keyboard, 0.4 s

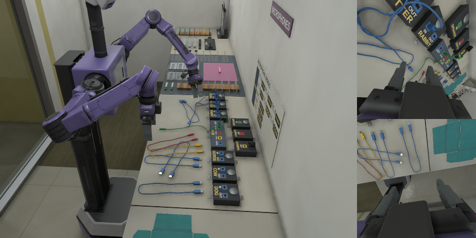R -109 620 891, 0 100 0, -6 0 -100, 94. L 118 814 1526, 21 86 -46, 48 -50 -72, 50. Base. Camera 951, 0 54 84, 100 0 0

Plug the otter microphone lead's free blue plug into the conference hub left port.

L> a27 f3 s48 k14 q10 j24
